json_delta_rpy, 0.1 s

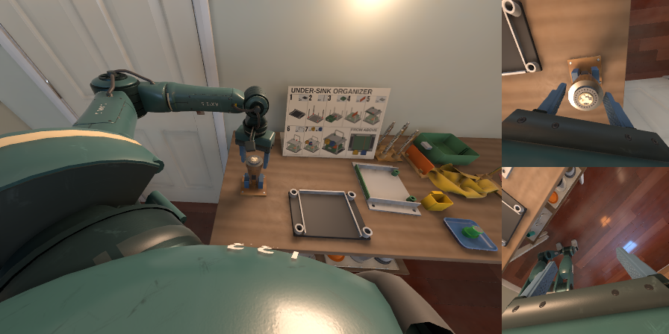R 319 -359 296, 0 0 -100, 0 -100 0, 110. L 419 288 143, -1 -1 -100, -27 96 -1, 69. Base. Head 38 47. Camera 92 49 546, 54 42 -73, 62 -79 0

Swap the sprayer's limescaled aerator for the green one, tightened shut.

{"left": {"position": {"x": -0.5, "y": 0.3, "z": -0.2}, "rotation": {"roll": 0.0, "pitch": -0.4, "yaw": -12.0}}}
